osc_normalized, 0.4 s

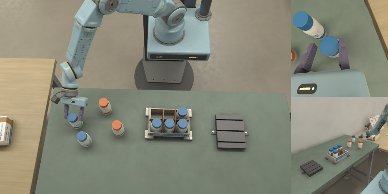R 569 -430 98, 82 -12 -56, -15 -99 0, 52. Camera 941 -65 1194, -39 -3 -92, -4 100 -2

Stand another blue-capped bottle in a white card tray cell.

[-0.002, 0.001, -0.013, 0.000, 0.000, 0.000, 0.96]
